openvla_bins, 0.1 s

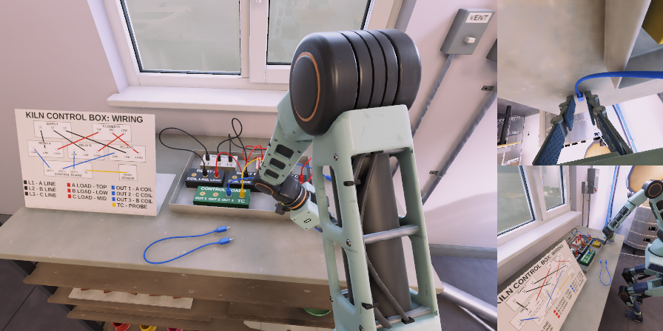R 258 189 663, 74 58 34, 14 -63 77, 24. Base. Camera 589, 0 -77 -63

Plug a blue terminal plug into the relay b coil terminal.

128 128 128 128 128 128 0 128 128 128
